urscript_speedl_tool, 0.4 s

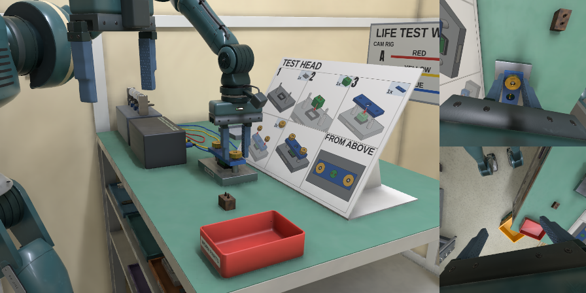R -136 70 525, 0 100 0, 46 0 89, 110. L 34 262 826, 0 100 0, -95 0 -32, 36. Base. Camera 1178, 0 29 96, 100 1 0

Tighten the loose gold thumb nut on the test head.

speedl(in_tool([0.000, 0.000, 0.000, 0.00, 0.00, 0.00]), a=5) # right
rq_move(0) # right
speedl(in_tool([0.000, 0.000, 0.000, 0.00, 0.00, 1.97]), a=5) # left
rq_move(254) # left
set_base([0.000, 0.000, 0.000])
